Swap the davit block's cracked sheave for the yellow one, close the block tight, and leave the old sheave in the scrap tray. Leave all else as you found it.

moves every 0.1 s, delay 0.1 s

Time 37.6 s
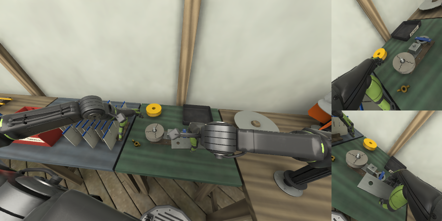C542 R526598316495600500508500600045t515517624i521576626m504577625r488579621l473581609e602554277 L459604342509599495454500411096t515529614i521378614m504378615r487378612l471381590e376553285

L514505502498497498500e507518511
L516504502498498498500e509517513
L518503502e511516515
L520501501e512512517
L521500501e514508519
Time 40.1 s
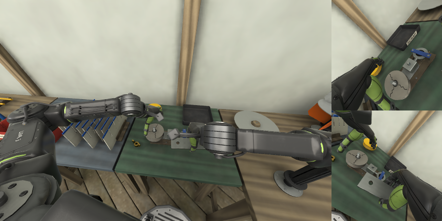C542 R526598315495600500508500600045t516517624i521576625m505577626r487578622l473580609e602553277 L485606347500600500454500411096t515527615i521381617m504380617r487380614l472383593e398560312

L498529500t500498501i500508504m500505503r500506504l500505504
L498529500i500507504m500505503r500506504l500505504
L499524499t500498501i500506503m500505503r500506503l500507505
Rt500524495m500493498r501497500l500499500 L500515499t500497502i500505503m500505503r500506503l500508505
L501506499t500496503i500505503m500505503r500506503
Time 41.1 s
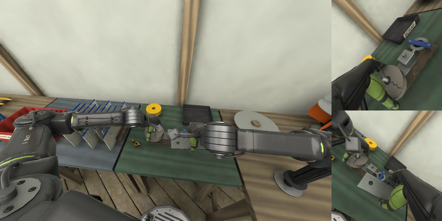C542 R526598315495600500508500600045t515516624i521576625m504577625r488578622l472580609e602553277 L484621348500600500454500411096t515514622i521394624m504395625r487397622l472398603e397566310

Lt500496501m499500500r500505500
Lt500496501i500504501m500502500r500502500l499500500
Lt500481504i500512504m500506501l500502501
Lt501466504i499520505m500511501r500504501
Lt501459503i499522505m500513501r500505501
L500497498t501458502i499524504m500516500l500499499
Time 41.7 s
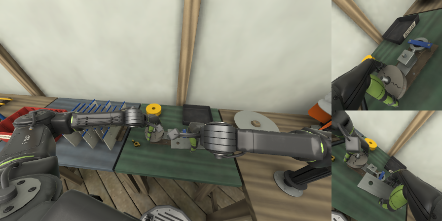C542 R526598315495600500508500600045t515516624i521576625m504577625r488578622l472580609e602553277 L484621348500600500454500411096t515510624i521396625m504397625r487402622l472396602e397566310

L500490498t501458502i499526504
L500479498l500498499
L500468499
L500463498
L501464498
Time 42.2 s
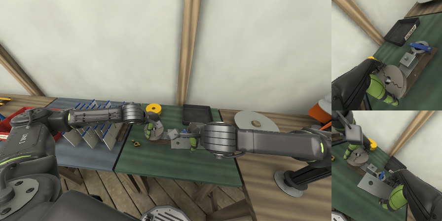C542 R525598315495600500508500600045t515516624i521576625m504577625r488578622l472580609e602553277 L484614347500600500454500411096t516509624i521397625m504398625r487402622l472394601e397563310

L505471502t500457502i499524504l500501501e505488507
L513483507
L524491513
L535493518m501515500l500502501
L542493522501501500500
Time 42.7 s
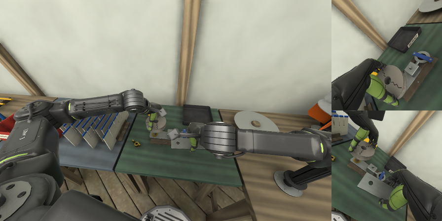C542 R526598315495600500508500600045t515516624i521576625m504577625r488578622l472580609e602553277 L489602351500600500454500411096t516509624i521397625m503398625r487403622l472395602e402560316

L545497524501503500500t499458502l500502501
L546500525501504500500l500503502
L547501525500504500500e547500518
L546502524500503500500r501504500l500502501
L546504525501503499500
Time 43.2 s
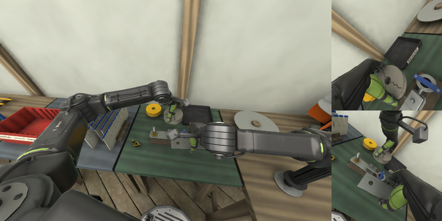C542 R525598315495600500508500600045t515516624i521576625m504577625r488578622l472580609e602553277 L512602364500600499450499413096t515509624i521397625m504398625r487403622l472401605e426562327

L545509524501503499500
L544513524
L543517523m501514500r500505501l500501501
L541518522
L535517520
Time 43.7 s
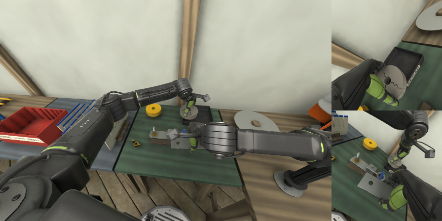C542 R525598315495600500508500600045t515516624i521576625m504577625r488578622l472580609e601553277 L537608377500600499447499415096t515510624i521397625m504399625r487403622l472403606e452564330

L526513515
L516508509
L506502503
L500499500501500500500
L498498499501500500500
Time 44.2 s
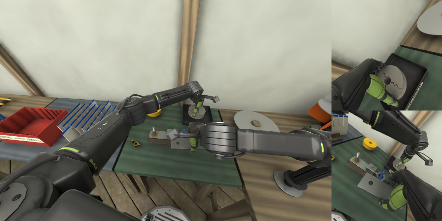C542 R525598315495600500508500600045t515516624i521576625m504577625r488578622l472580609e601553277 L549615384500600499447499415096t515510624i521397625m504399625r487403622l473405607e468565327

R499498499
hold
hold
Lt501457502i498523503
L498498499
hold
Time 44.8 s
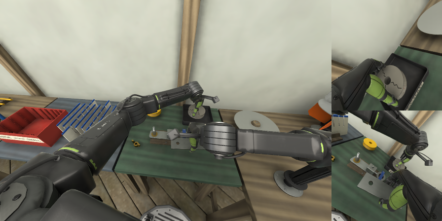C542 R525598315495600500508500600045t515516624i521576625m504577625r488578622l472580609e601553277 L549615384500600500447500415096t515510624i521397625m504399625r487403622l473405607e468565327

hold
hold
L497503505
L495510510
L496519507
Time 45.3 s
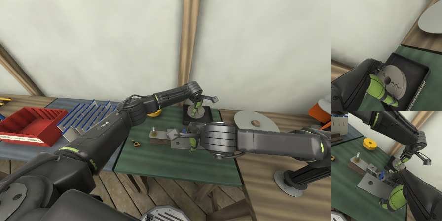C542 R525598315495600500508500600045t515516624i521576625m504577625r488578622l472580609e601553277 L548617386500600500447500415096t515510624i521398625m504399625r487403622l473405607e468566327

L498524501e506508496
L499521499
L499514499
L500506498
hold
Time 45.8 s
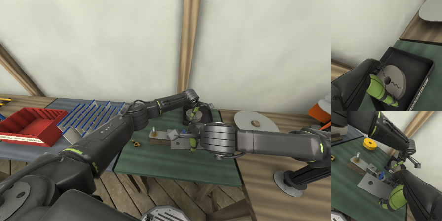C542 R525598315495600500508500600045t515516624i521576625m504577625r488578622l472580609e601553277 L547627388500600500447500415096t515510624i520398625m504399625r487403622l473405607e470570325

L499499499
hold
hold
L499499498t501468503i499516503m501511500r500503500l500499500
L499498498t500490502i500505501m501504500r500501500
Lt500501500i500499500m500499500r500499500
